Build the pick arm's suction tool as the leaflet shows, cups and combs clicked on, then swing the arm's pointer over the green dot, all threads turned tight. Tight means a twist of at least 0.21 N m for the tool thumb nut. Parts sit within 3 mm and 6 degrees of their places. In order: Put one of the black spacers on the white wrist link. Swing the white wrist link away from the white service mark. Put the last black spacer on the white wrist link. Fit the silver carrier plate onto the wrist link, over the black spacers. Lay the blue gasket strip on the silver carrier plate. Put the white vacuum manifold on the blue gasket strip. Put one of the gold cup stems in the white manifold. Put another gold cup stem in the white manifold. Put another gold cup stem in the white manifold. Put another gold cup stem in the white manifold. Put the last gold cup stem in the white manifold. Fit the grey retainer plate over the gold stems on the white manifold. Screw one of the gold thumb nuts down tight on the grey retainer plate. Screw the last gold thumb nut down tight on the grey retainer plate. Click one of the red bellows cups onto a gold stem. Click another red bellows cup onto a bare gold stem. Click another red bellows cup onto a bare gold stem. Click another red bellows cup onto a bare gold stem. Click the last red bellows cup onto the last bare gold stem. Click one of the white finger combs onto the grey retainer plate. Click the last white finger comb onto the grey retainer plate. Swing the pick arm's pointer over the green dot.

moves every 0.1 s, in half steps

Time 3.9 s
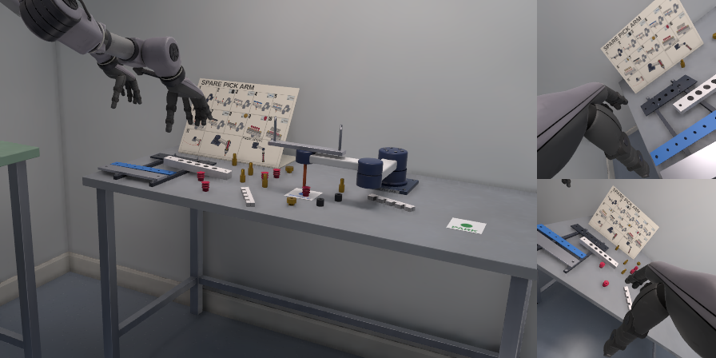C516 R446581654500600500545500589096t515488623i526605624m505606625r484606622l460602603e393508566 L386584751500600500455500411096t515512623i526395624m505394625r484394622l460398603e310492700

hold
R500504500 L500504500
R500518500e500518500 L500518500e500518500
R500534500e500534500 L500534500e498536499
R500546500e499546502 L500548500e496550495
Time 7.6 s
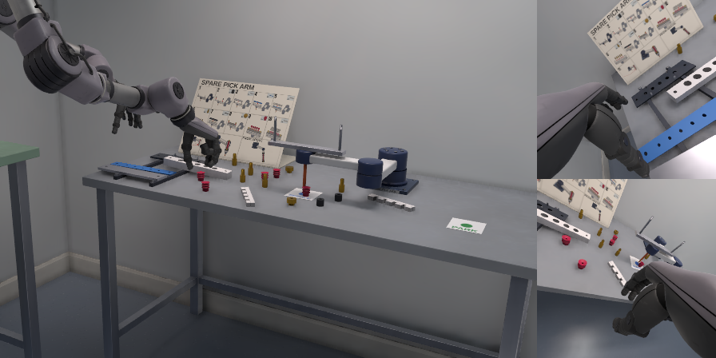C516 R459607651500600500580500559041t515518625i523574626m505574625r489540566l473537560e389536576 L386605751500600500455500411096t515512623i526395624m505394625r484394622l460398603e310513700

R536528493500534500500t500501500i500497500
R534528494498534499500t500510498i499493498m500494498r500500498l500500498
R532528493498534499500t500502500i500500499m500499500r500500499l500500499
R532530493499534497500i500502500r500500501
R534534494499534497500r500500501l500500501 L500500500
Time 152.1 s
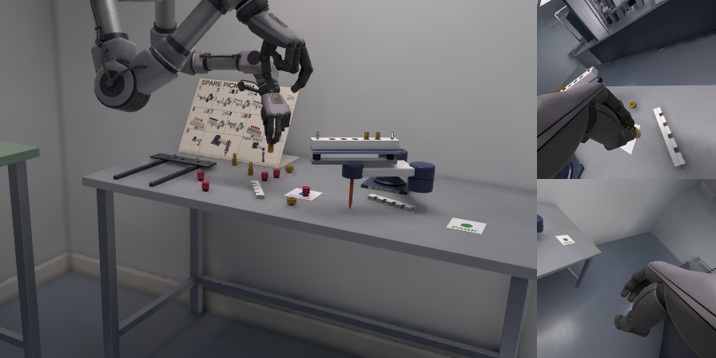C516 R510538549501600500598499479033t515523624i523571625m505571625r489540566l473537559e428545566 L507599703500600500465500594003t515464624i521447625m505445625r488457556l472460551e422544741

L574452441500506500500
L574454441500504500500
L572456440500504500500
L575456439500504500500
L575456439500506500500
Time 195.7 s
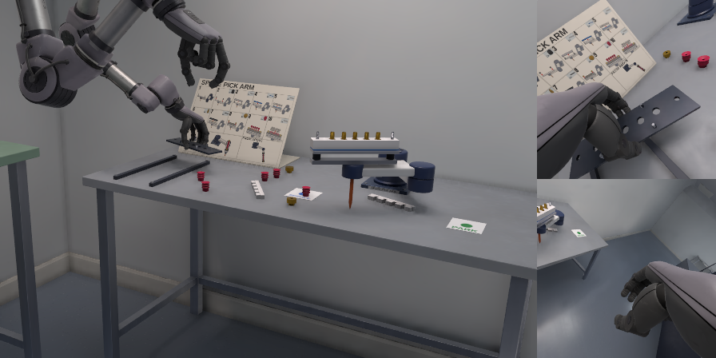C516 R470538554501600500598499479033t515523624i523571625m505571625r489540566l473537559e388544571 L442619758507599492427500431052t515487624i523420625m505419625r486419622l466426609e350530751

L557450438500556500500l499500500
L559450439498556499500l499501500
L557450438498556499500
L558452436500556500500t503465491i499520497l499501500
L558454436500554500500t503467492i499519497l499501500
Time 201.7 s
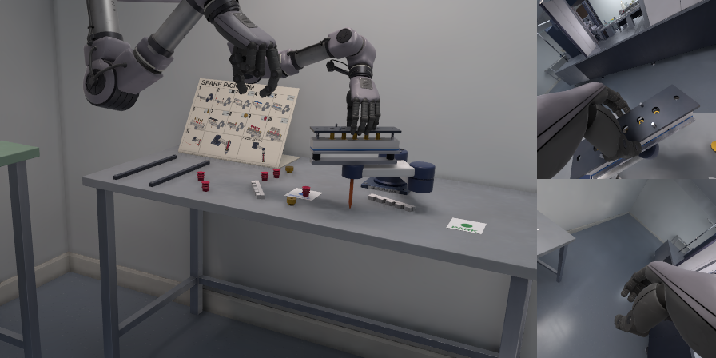C516 R496538532501600500589500455033t515523624i523571625m505571625r489540566l473537559e421544569 L561580660491600498487500599052t515486624i524420625m505419625r486419622l466426609e490546711

L503506499
L501504498
L498502499
L497500501
L499500502
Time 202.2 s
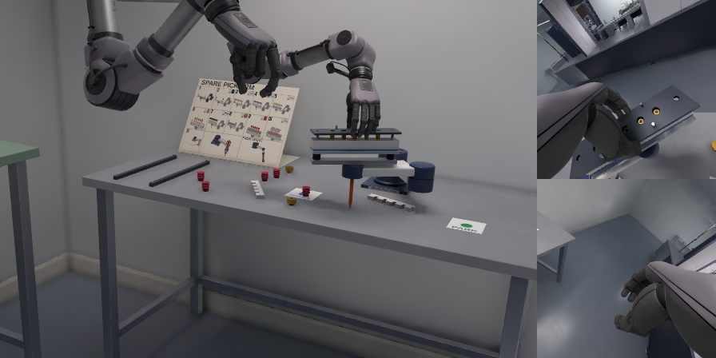C516 R496538532501600500589499455033t515523624i523571625m505571625r489540566l473537559e421544569 L561581660491600498487500599052t515486624i524420625m505419625r486419622l466426609e490546711

L501500503t501468492i499518497r500504499
L502500501
L503500499
L503502499
L500504500
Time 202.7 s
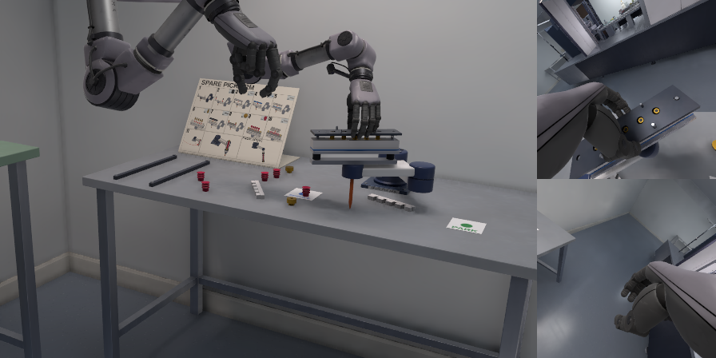C516 R496538532501600500589499455033t515523624i523571625m505571625r489540566l473537559e421544569 L561582660491600498487500599052t514487624i524420625m505419625r486419622l466426609e490546711

L498502499
hold
hold
L500504500
L500508500
L501506498
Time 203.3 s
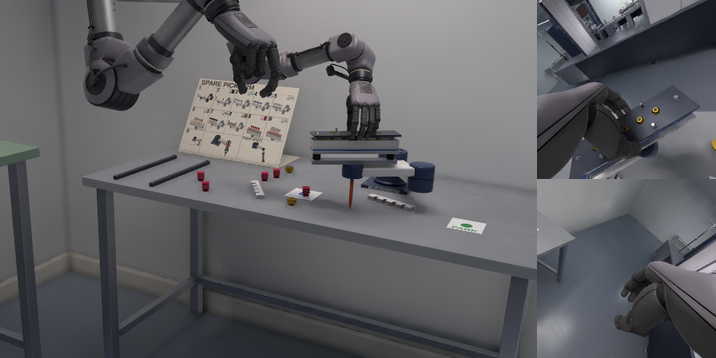C516 R496538532501600500589499455033t515523624i523571625m505571625r489540566l473537559e421544569 L561583660491600498487500599052t514487624i524420625m505419625r486419622l466426609e490546711

L500502496
L499500497
L497500501
L499502502t503467492i499518497r500504500
L501502503
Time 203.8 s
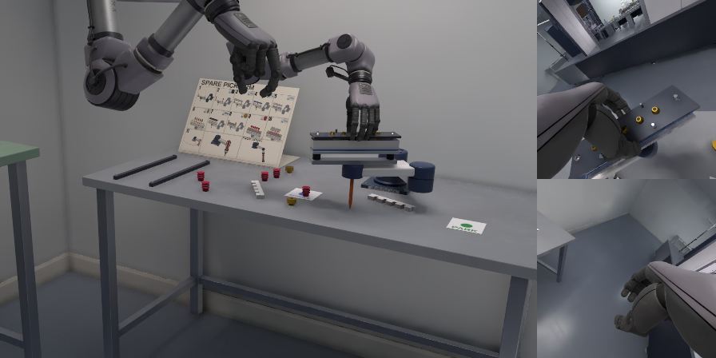C516 R496538532501600500589499455033t515523624i523571625m505571625r489540566l473537559e421544569 L561584660491600498487500599052t514487624i524420625m505419625r486419621l466426609e489546711

L503502502
L504500500
L502502497
hold
L499502497
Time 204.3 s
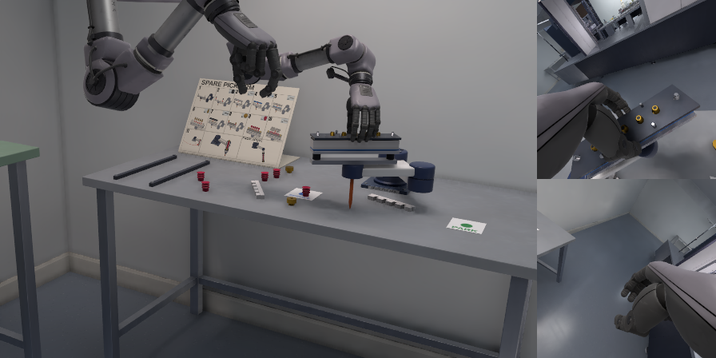C516 R496538532501600500589500455033t515523624i523571625m505571625r489540566l473537559e421544569 L561585660491600499487500599052t515487624i524420625m505419625r486419622l466426609e490546710

L500502500
L499502502
L500502500
L500502500
hold
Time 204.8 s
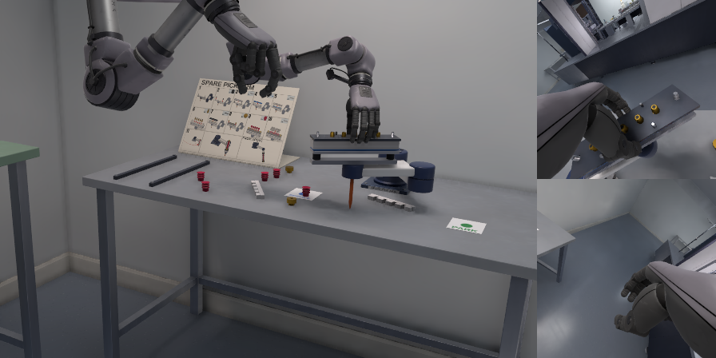C516 R496538532501600500589499455033t515523624i523571625m505571625r489540566l473537559e421544569 L561585660491600498487500599052t515487624i524420625m505419625r486419622l466426609e489546710

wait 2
L500496500
hold
L500500500
L500504500
hold
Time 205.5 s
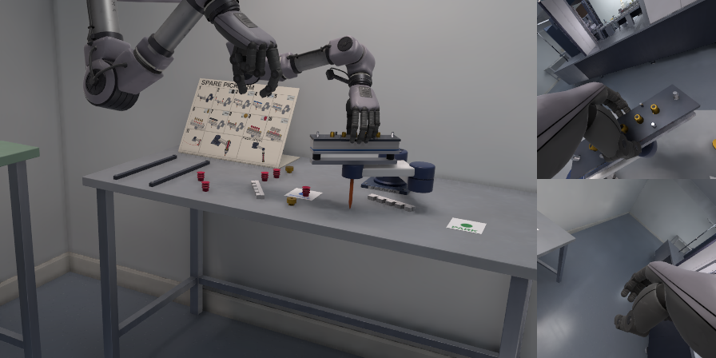C516 R496538532501600500589499455033t515523624i523571625m505571625r489540566l473537559e421544569 L561585660491600498487500599052t515487624i524420625m505419625r486419622l466426609e489546711

hold
L500502500t502475495i499514498m500508498r500503500
Lt501491500i500505500m500503500r500501500
Lt500501500i500499500m500499500r500499500
Ll500499500
Li500499500m500499500r500499500l500498500
Lt500500499i500499500m500499500r500499500
Lt500502500i500497500m500497500r500497500l499496500
Lt500507500i501493500m500493500r499493500l498492500
Lt500507500i501493500m500493500r499493500l497488500
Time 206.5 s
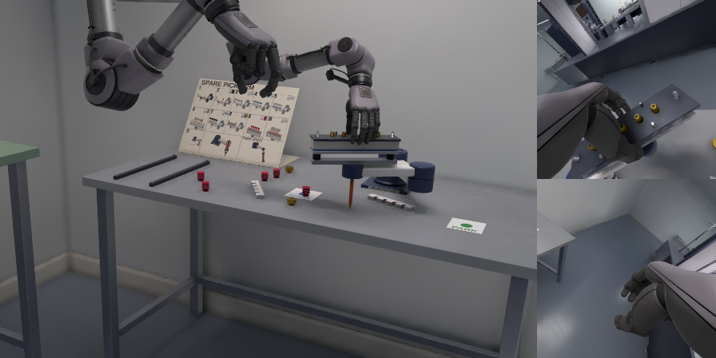C516 R496538532501600500589499455033t515523624i523571625m505571625r489540566l473537559e421544569 L561586660491600498487500599062t515492624i524414625m505414626r486415622l465421609e489546711

Lt500504500i500497500m500497500r500496500l498491500
L500498500t500501500r500500499l499496500
L500492500t500499500i500502500m500501500r500501500
L500484500m500501500r500501500
L500472500
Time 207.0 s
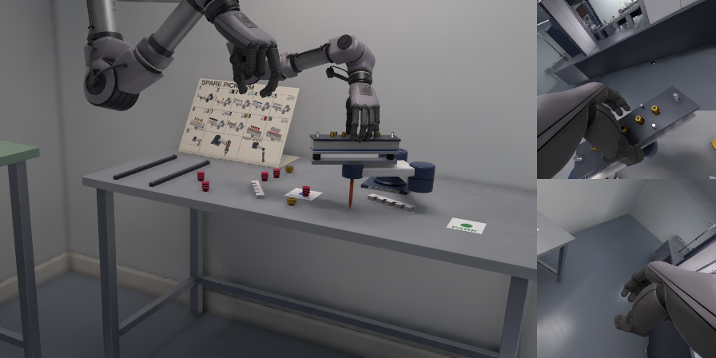C516 R496538532501600500589499455033t515523624i523571625m505571625r489540566l473537559e421544569 L561583660491600499487500599068t515495624i524412625m505412626r486412622l463412609e490546711

L500464500
L500466500
L500474500
L500486500
hold
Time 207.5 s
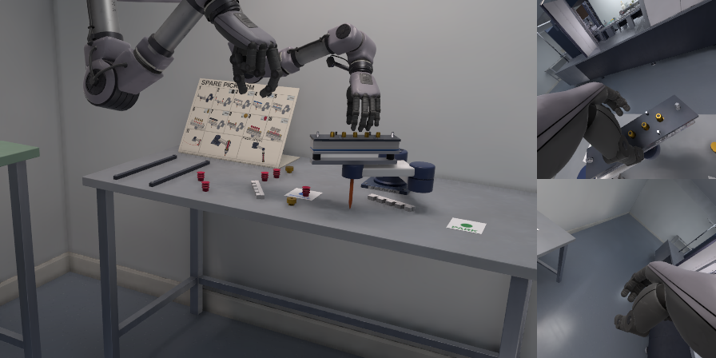C516 R496538532501600500589499455033t515523624i523571625m505571625r489540566l473537559e421544569 L561577660491600498487500599068t515495624i524412625m505412626r486412622l463412609e491545712

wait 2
Li500499500
Lt500504501i501494501m500497500r501507499l500501500
Lt500510500i501489500m500491500r502528490l504519501
Lt500514499i501485499m500486500r503545466l509543488
Lt500513498i501491499m500486499r502538453l509548462
Li501494499m500491500r501518461l505529453
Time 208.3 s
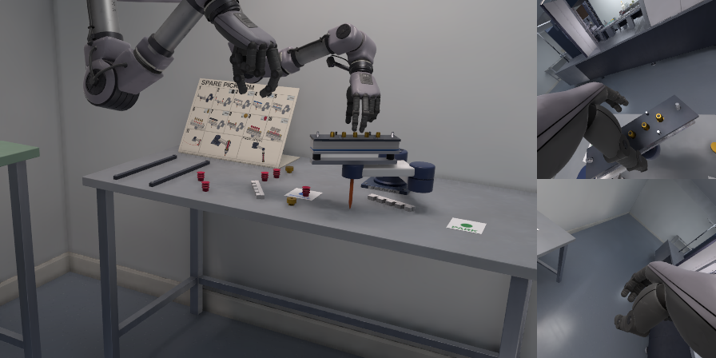C516 R496538532501600500589499455033t515523624i523571625m505571625r489540566l473537559e421544569 L561577660491600498487500599096t515509624i526396625m505398626r489457589l472457595e491545712

Lr500504481l501506465
Lm500498500r500501493l500499487
Lr500499495l500499496
Lt500492502i500503501m500502500l500499498
L502494501500498500500t500488502i499506501m500506500
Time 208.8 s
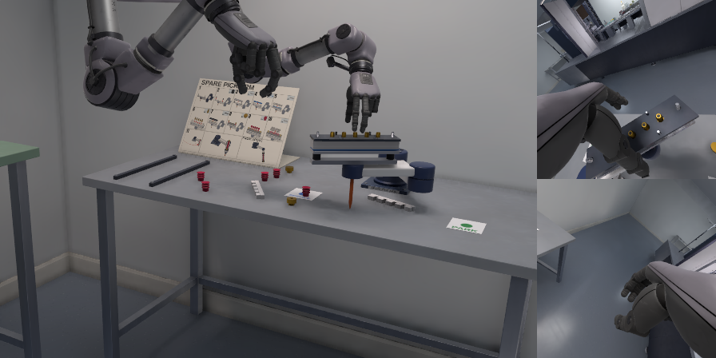C516 R496538532501600500589499455033t515523624i523571625m505571625r489540566l473537559e421544569 L561577660491600498487500599096t515512623i526396625m505394625r489460567l473463561e491545712

L501490503t500486501i499509500m500509500
L499488506500496500500t500488500i499508499m500510500
L495488513500492500500t500490500i500505499m500511500
L488488528501484498500t500490500i500505499m500511500
L483492541501476498500i499508500m500511500
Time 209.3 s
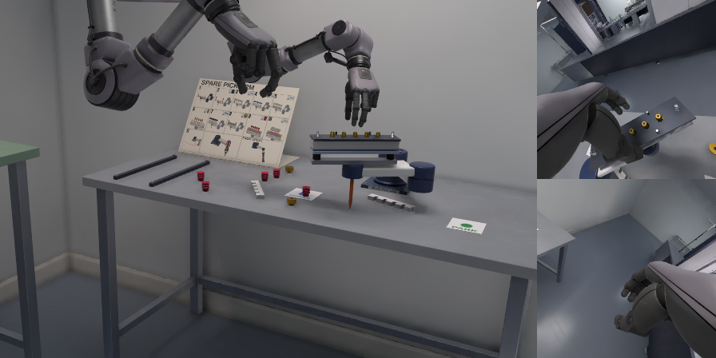C516 R496538532501600500589499455033t515523624i523571625m505571625r489540566l473537559e421544569 L560574663492600498480500598067t515491625i525409626m505410625r489460566l473462560e489545717

L479500552500468500500t500494500i499510500m500511500
L477508559500466500500i499510500m500511500
L476512558501466498500t500497500i499510500m500505500
L477514556501464498500t500497500i500505500m500504500
L476518558501464498500t500497500i500503500
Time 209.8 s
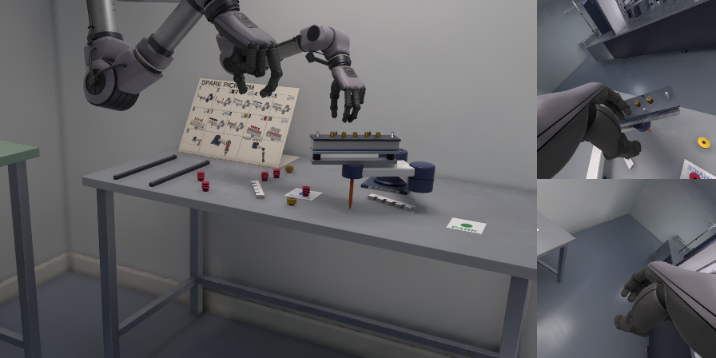C516 R496538532501600500589500455033t515523624i523571625m505571625r489540566l473537559e421544569 L553575678493600497450500587046t515485625i523423626m505423625r489460566l473462560e476542739

L477522559501464498500t500499500
L477522559501466498500t500491499i500506499m500505499r500500498l500500499
L478522557501466498500t500499500i500501500m500501500r500501500l500501500
L477524559501466498500m500499500l500500501
L476526558501466498500t500503500r500500501l500500501
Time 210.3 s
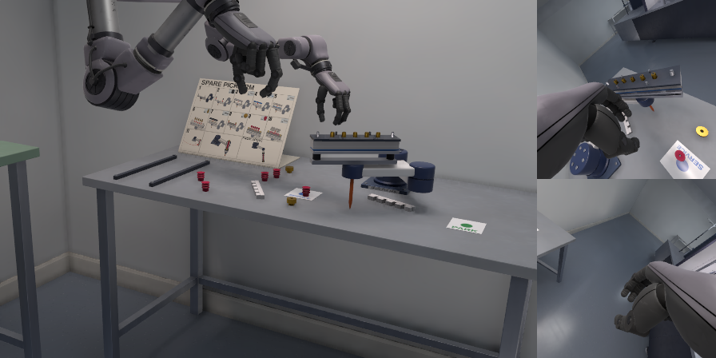C516 R496538532501600500589500455033t515523624i523571625m505571625r489540566l473537559e421544569 L547581694496600496425500566040t515481624i523426625m505426625r489460566l473463560e464533757

L476528558501464498500m500499500
L478528557501464498500
L478530557503464499500
L476530558503466499500
L476532558503464499500
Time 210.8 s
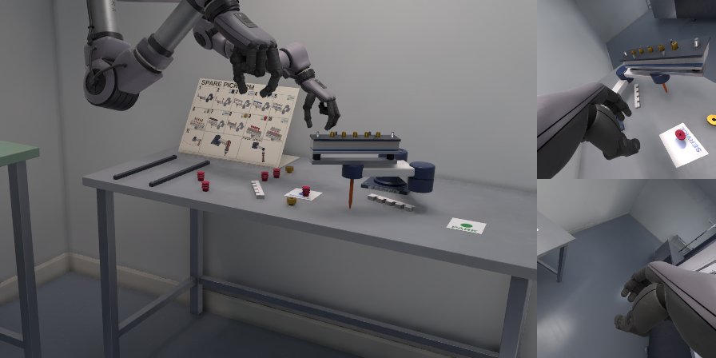C516 R496538532501600500589499455033t515523624i523571625m505571625r489540566l473537559e421544569 L542588708498600496408500540042t515482624i523425625m505425625r489460566l473463560e452525766

L478530557503464499500
L478532557503466499500
L476534558503466499500
L477536556501464498500
L478536557501464498500
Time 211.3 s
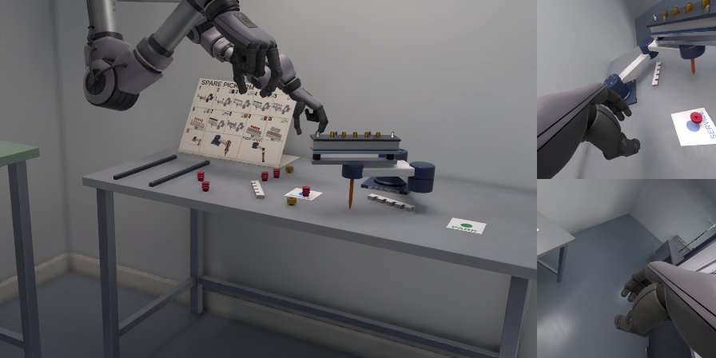C516 R496538532501600500589499455033t515523624i523571625m505571625r489540566l473537559e421544569 L535598725500600497400500504042t515482624i523425625m505425625r489460566l473463560e444521767

L478536557502466501500
L478538557502464501500
L477540556503464499500
L477542556503466499500
L479544555502466501500
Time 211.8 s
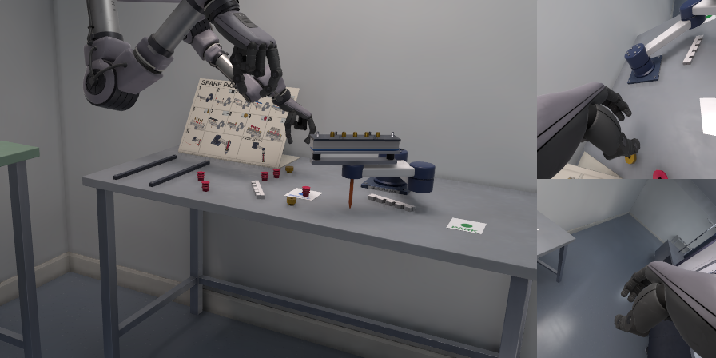C516 R496538532501600500589499455033t515523624i523571625m505571625r489540566l473537559e421544569 L528608740501600499404500472042t515482624i523425625m505425625r489460566l473463560e439522765

L479548555502466501500
L479554555502466501500
L481556549502470501500
L488548532502480501500
L493536517503488499500
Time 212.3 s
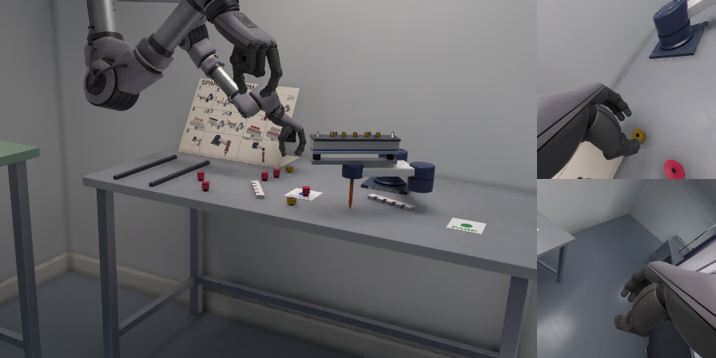C516 R496538532501600500589499455033t515523624i523571625m505571625r489540566l473537559e421544569 L523621753500600500415500447042t515482624i523425625m505425625r489460566l473463560e438528759

L496520507
L498508503
hold
hold
hold
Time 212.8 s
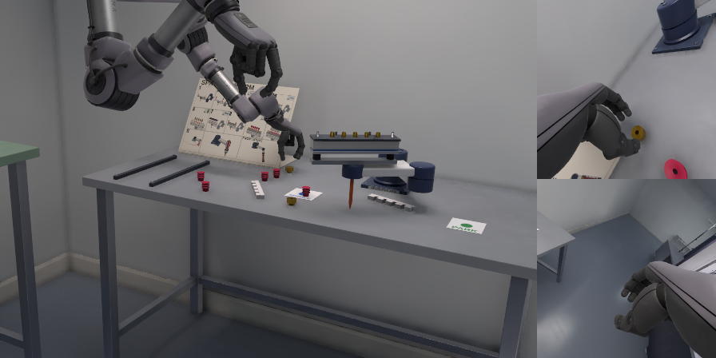C516 R496538532501600500589499455033t515523624i523571625m505571625r489540566l473537559e421544569 L523625755500600501417501445042t515482624i523425625m505425625r489460566l473463560e438529757

L502514501499500502500
L502526501
L501534498
L500538500
L502532501
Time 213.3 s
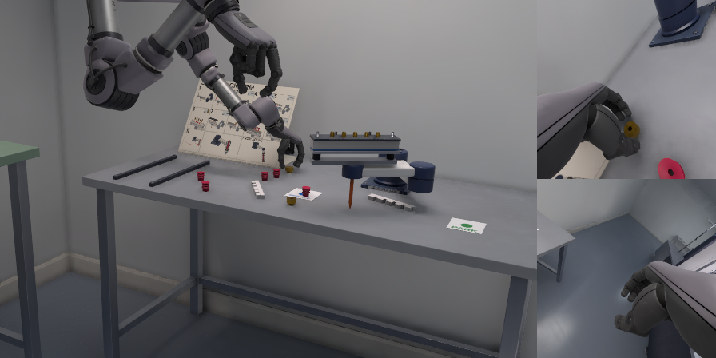C516 R496538532501600500589499455033t515523624i523571625m505571625r489540566l473537559e421544569 L523632755499600500417500445042t515482624i523425625m505425625r489460566l473463560e440533753

L501522498
L500512500
hold
hold
L500500500t500498500i500502500m500502500
Lt500495500i499506500m500505500
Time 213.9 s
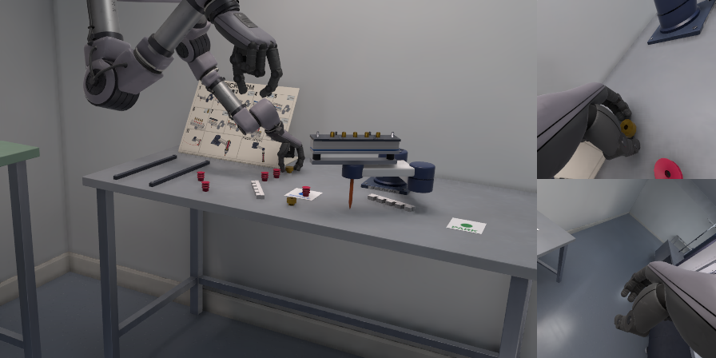C516 R496538532501600500589499455033t515523624i523571625m505571625r489540566l473537559e421544569 L523635755500600500417500445041t515482624i523425625m505425625r489460566l473463560e441535751

Lt500492500i499509500m500508500
Lt500490500i499506500m500510500
Lt500494500i499506500m500505500
Li500505500m500505500
Lt500497499i500502499m500502499l500500499
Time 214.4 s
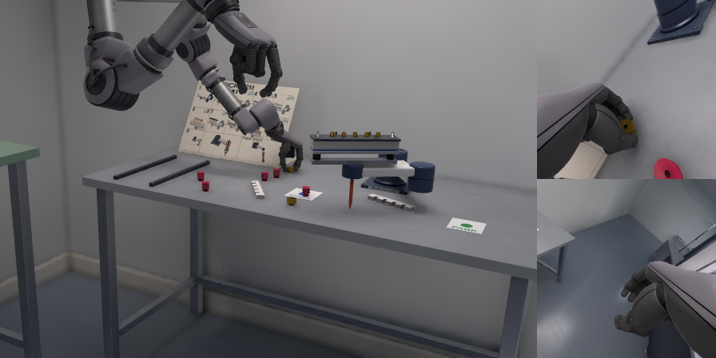C516 R496538532501600500589499455033t515523624i523571625m505571625r489540566l473537559e421544569 L523635755500600500417500445023t515473625i522435626m505434626r489460566l473463560e441535751

Lt501489497i500505498m500506497r500500497l500500498
Lt502482494i499507497m500508496l500500497
Lt501487496i500506498m500507497r500500497
Lt501487497i500506499m500508498r500500497l500500497
L500500500r500500497
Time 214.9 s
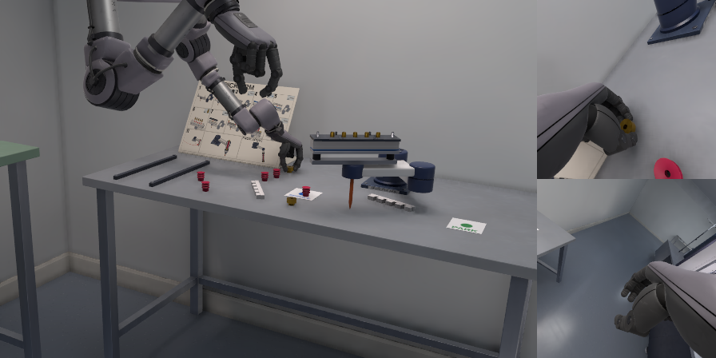C516 R496538532501600500589499455033t515523624i523571625m505571625r489540566l473537559e421544569 L523635755500600500417500445020t515471624i522436625m505435625r489460562l473463557e441535751

Lr500500497l500500498
Lr500499497l500500498
hold
L500498500r500499497l500499498
L500488500
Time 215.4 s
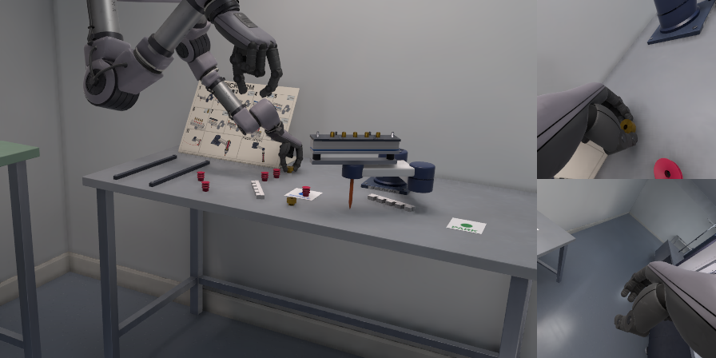C516 R496538532501600500589499455033t515523624i523571625m505571625r489540566l473537559e421544569 L523635755500600500417500445020t515471624i522437625m505435626r488459558l473462553e441535751

L500476500
L501468498r500499499l500499499
L506462494500498500500t501486496i500506498m500508497
L522454471500492500500t501483495i499507498m500509496r500499499l500499499
L537446448500486500500t502481494i499508497m500510495l500499499
